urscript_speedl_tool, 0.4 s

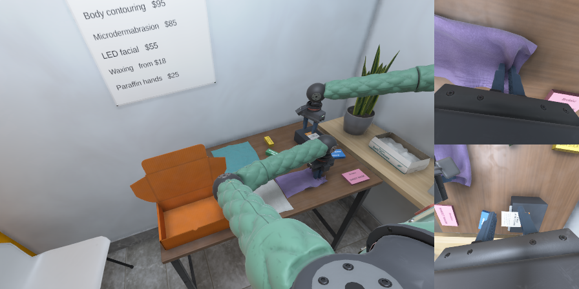R 409 684 885, 0 100 0, -54 0 84, 43. L 412 843 697, 1 100 0, 97 -1 26, 10. Base. Camera 856, -7 64 77, 99 12 0

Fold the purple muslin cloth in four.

speedl(in_tool([0.000, 0.000, 0.000, 0.00, 0.00, 0.00]), a=5) # right
rq_move(156) # right
speedl(in_tool([-0.001, -0.005, 0.000, 0.00, 0.02, 0.00]), a=5) # left
rq_move(209) # left
set_base([0.000, 0.000, 0.000])
